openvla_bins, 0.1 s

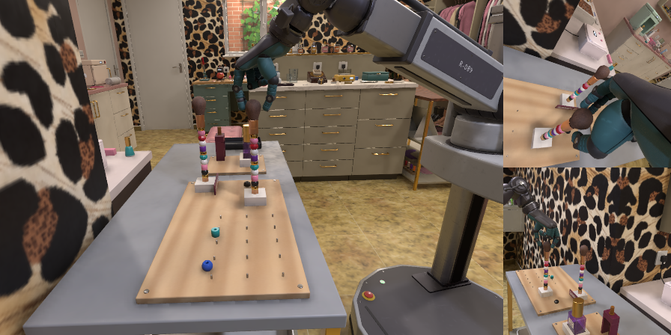R 6 -133 609, 3 93 36, -87 -15 47, 38, tips 14 21 122, 24 74 123, 6 74 123, -8 30 72, -17 30 63. Base. Camera 316, -2 -94 -35

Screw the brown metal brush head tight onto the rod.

128 128 128 128 88 113 104 128 128 128 128 128 128 128 128 127 128 128 128 128 129 129 128 128 128
